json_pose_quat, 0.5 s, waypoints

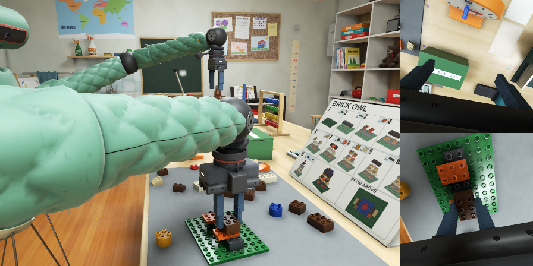R 630 -420 62, 0 0 -100, 100 8 0, 30. L 824 251 295, 0 0 -100, 0 100 0, 110. Camera 446 -894 358, 25 94 -22, 97 -26 -1
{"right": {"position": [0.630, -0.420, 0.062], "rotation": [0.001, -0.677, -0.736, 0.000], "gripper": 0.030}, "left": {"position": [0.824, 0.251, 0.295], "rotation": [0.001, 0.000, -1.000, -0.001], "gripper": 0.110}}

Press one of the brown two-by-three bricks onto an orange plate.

{"right": {"position": [0.629, -0.420, 0.051], "gripper": 0.021}, "left": {"rotation": [0.001, 0.000, -1.000, 0.000]}}
